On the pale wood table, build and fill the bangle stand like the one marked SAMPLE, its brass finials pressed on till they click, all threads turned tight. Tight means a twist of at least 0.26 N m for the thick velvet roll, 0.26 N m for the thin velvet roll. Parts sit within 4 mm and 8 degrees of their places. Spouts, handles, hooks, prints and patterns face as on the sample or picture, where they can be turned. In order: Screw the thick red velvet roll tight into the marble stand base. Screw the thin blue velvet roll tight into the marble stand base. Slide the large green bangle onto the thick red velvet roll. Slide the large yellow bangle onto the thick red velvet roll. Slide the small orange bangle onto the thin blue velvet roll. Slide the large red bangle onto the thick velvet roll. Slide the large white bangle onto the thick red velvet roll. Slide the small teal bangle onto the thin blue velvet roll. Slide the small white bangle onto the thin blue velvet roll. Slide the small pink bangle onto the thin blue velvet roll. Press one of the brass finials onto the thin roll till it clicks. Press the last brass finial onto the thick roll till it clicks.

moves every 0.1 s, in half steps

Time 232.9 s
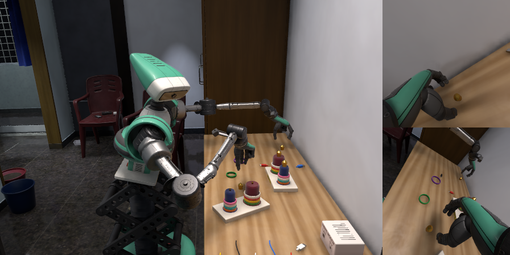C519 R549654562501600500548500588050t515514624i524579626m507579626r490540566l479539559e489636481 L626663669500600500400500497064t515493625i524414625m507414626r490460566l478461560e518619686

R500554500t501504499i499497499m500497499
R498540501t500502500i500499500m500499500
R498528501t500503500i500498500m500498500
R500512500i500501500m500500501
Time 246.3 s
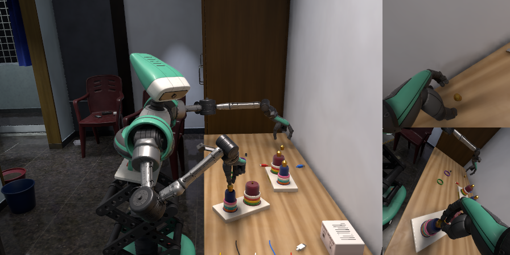C519 R531647515501600500536500593000t516541622i523555624m506557624r490540565l479539559e457641471 L626663669500600500400500497064t515493625i524414625m507414626r490460566l478461560e518619686

R500510500i501503501l500500501
R498516501
R497518500
R499522498
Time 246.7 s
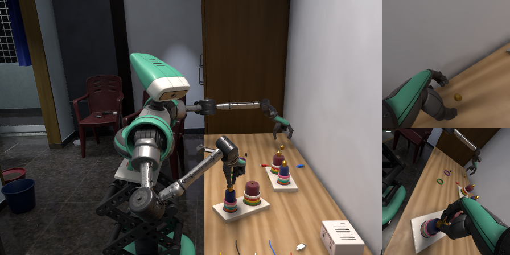C519 R531648515502600500536499593008t515535625i524558625m506557624r490540566l479539560e456642472 L625663669500600500400500497064t515493625i524414625m507414626r490460566l478461560e518619686

R499526498
R497530497
R497532497t500501500m500502503
Rt500502500
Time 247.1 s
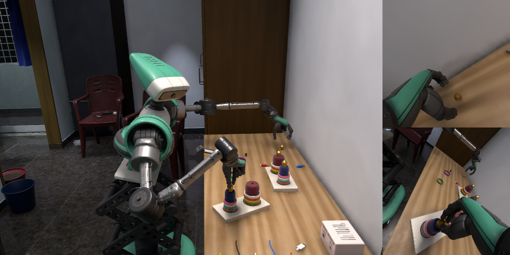C519 R531648516503600500536499593008t515535625i524558625m506557623r490540566l479539560e456643472 L625663669500600500400500497064t515493625i524414625m507414626r490460566l478461560e518619686

R499532496m501502504
R499532496501500504500
hold
Rt501502499m501503505
R497530497t501499499i500504500m501506505
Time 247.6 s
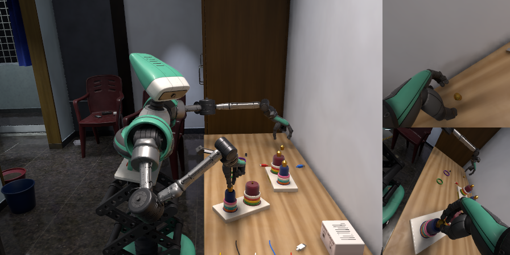C519 R532648516503600501536498593008t515535625i524558625m506557623r490540566l479539560e456643472 L625663669500600500400500497064t515493625i524414625m507414626r490460566l478461560e518619686

R497522497t501493499i500510500m501513505
R497514497t501492499m501516505
R497506497t501491500i500505500m501518505
R499488498t500495500m499502499
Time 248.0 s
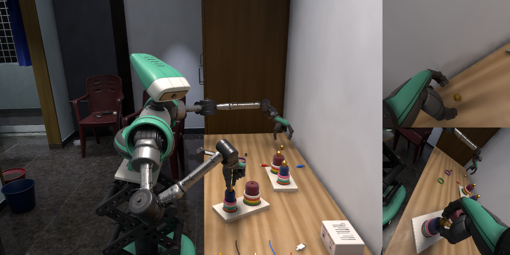C519 R531650515501600501536499593028t516527623i524567625m507572628r490540566l479539560e456644472 L626663668500600500400500497064t515493625i524414625m507414626r490460566l478461560e518619686

Rt499499501m499496497
Rt499501501m499494497
R500504500t500502501
R502510499
